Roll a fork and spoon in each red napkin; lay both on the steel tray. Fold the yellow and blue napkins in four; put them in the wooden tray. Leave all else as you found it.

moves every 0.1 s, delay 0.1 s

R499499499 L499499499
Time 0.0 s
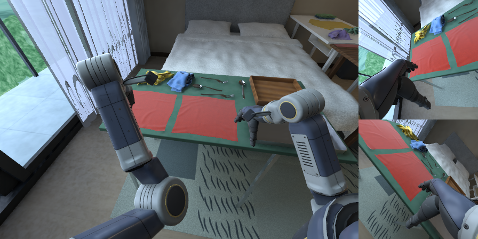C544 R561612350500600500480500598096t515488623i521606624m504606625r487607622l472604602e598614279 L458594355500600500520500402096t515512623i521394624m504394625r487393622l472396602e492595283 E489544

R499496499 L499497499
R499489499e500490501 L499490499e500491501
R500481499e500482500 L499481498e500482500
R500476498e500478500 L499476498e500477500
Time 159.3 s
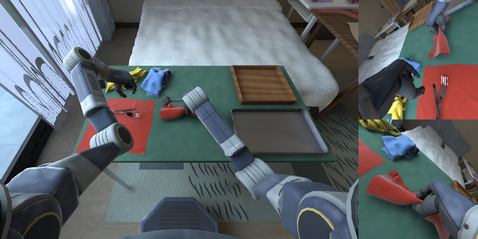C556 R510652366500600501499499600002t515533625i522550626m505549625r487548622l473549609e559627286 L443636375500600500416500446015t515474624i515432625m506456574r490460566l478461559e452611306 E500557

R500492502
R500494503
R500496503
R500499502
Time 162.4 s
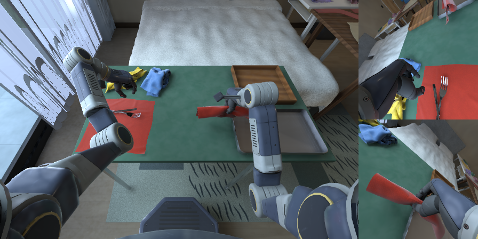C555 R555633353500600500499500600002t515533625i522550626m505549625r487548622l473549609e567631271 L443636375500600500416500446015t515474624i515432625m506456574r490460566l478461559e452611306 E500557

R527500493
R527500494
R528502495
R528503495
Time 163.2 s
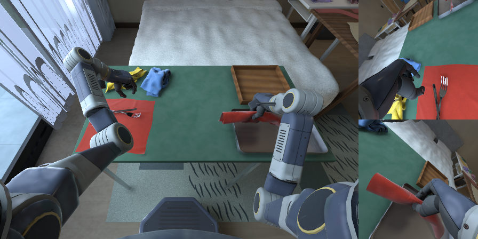C555 R579634346500600500499500600002t515533625i522550626m505549625r487548622l473549609e569632267 L443636375500600500416500446015t515474624i515432625m506456574r490460566l478461559e452611306 E500557

R528504495
R529504495
R529504495
R528505495
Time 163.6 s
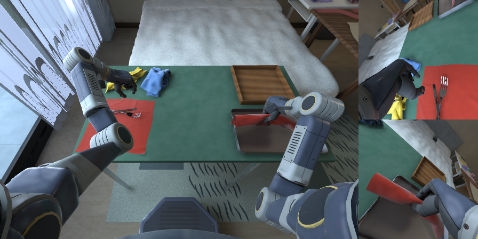C555 R592635344500600500499500600002t515533625i522550626m505549625r487548622l473549609e571632266 L443636375500600500416500446015t515474624i515432625m506456574r490460566l478461559e452611306 E500557

R526507496
R523510497
R518514498
R512516499
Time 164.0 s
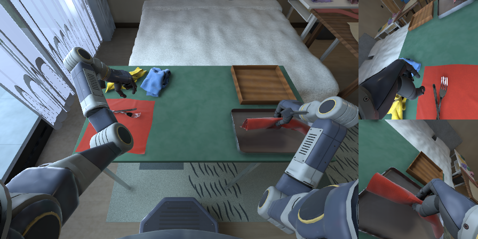C555 R603638341500600500499500600002t515533625i522550626m505549625r487548622l473549609e572631266 L443636375500600500416500446015t515474624i515432625m506456574r490460566l478461559e452611306 E500557

R507515500
R504511501i497482492
R502507501
hold
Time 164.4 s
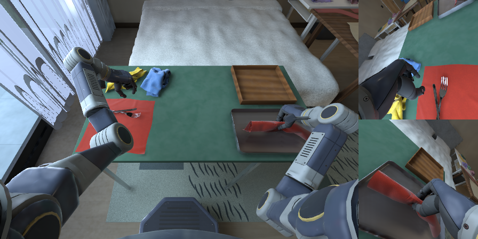C555 R605644341500600500499500600001t516533625i522550626m505550625r487548622l473549609e571632265 L443636375500600500416500446015t515474624i515432625m506456574r490460566l478461559e452611306 E500557

Rt503532487m500491496
hold
hold
hold
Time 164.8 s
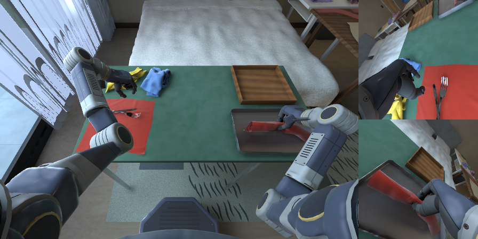C555 R605644341501600500499500600001t516533625i523549625m506550626r487549622l473549609e571632265 L443636375500600500416500446015t515474624i515432625m506456574r490460566l478461559e452611306 E500557

hold
hold
hold
hold
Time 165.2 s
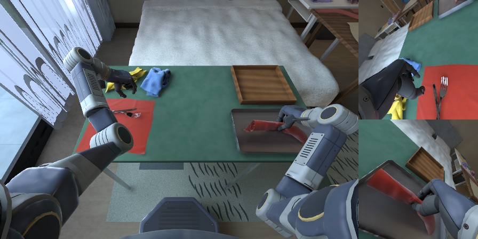C555 R605644341501600500499500600001t516533625i523549625m506550626r487548622l473549609e571632265 L443636375500600500416500446015t515474624i515432625m506456574r490460566l478461559e452611306 E500557

hold
hold
hold
hold
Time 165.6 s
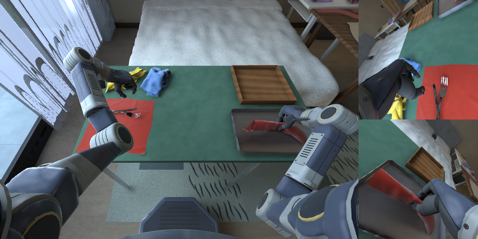C555 R605644341501600500499500600001t516533625i523549625m506550626r487548622l473549609e571632265 L443636375500600500416500446015t515474624i515432625m506456574r490460566l478461559e452611306 E500557

hold
hold
R500502502
R500504503501500500500
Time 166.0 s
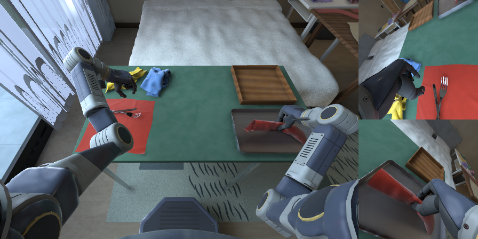C555 R605644341501600500499500600001t516533625i523549625m506550626r487548622l473549609e571632265 L443636375500600500416500446015t515474624i515432625m506456574r490460566l478461559e452611306 E500557

R500507503502500501500
R500509504503500501500
R501509505504500500500
R500510506505500500500
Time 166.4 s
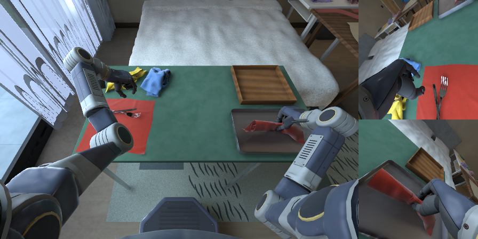C555 R605646342500600503499497600001t516533625i523549625m506550626r487548622l473549609e569632263 L443636375500600500416500446015t515474624i515432625m506456574r490460566l478461559e452611306 E500557

R500509508506500500500
R500508509507500500500
R500508510507500500500
R500509510507500500500
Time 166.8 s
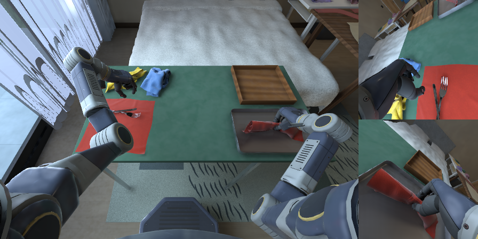C555 R605650345500599513499487599001t516533625i523549625m506549625r487548622l473549609e566633261 L443636375500600500416500446015t515474624i515432625m506456574r490460566l478461559e452611306 E500557

R500509510507500500500
R500508510507500501500
R500507510507500501500
R500507510507500500500
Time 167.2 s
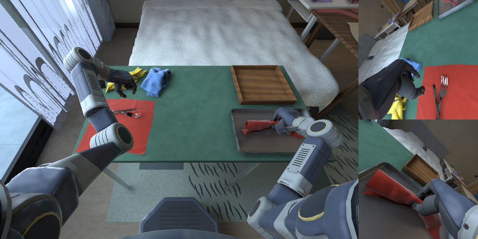C555 R605652349499597523498477597001t516534625i523549625m506549625r487548622l473549609e564634259 L443636375500600500416500446015t515474624i515432625m506456574r490460566l478461559e452611306 E500557

R500507511508500500500
R500506511508500500500
R500506511508500501500m499492496
R500506511508500501500
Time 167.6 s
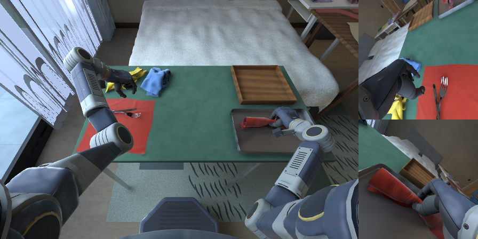C555 R605654353500594534499466594000t516534625i523549625m506549625r487547622l473549609e562634258 L443636375500600500416500446015t515474624i515432625m506456574r490460566l478461559e452611306 E500557

R500506510507500500500
R500505509506500500500m500492496
R500505507504500500500
R500504506503500500500
